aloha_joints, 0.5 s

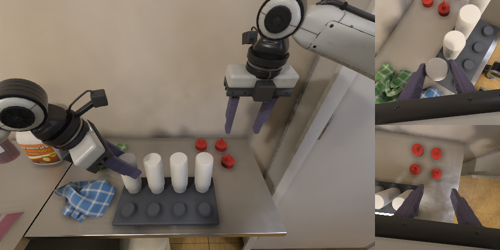R joints 98 32 -77 92 89 -102 -119, 514 -143 1098, 17 0 -99, -1 -100 0, 64. L joints 60 53 -48 123 78 -86 -170, 454 152 1019, 30 -36 -88, -77 -63 0, 55. Torso joints 394. Base. Head 0 37. Camera 157 0 1377, 80 0 -60, 0 -100 0
[1.051, 0.925, -0.846, 2.142, 1.364, -1.499, -2.960, 0.43, 1.714, 0.554, -1.340, 1.608, 1.556, -1.788, -2.086, 0.50, 0.394, 0.000, 0.000, 0.000, 0.001, 0.648]

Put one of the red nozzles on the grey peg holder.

[1.158, 0.895, -0.806, 2.116, 1.449, -1.596, -2.927, 0.43, 1.714, 0.554, -1.340, 1.609, 1.556, -1.788, -2.086, 0.50, 0.394, 0.000, 0.000, 0.000, 0.001, 0.649]
